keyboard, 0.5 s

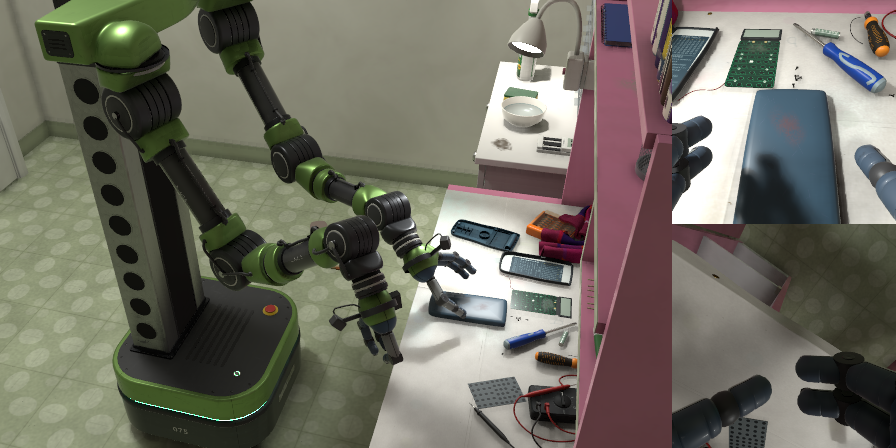R 62 966 917, 13 99 -4, -38 9 92, 15, tips 0 -16 130, 12 16 131, -12 15 130. L 244 1014 1148, 78 61 -14, -25 10 -96, 101, tips 0 60 145, 12 -58 147, -12 -59 147. Camera 1064, -2 59 81, 100 3 0

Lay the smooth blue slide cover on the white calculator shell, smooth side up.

L> a38 r40 w57 x1
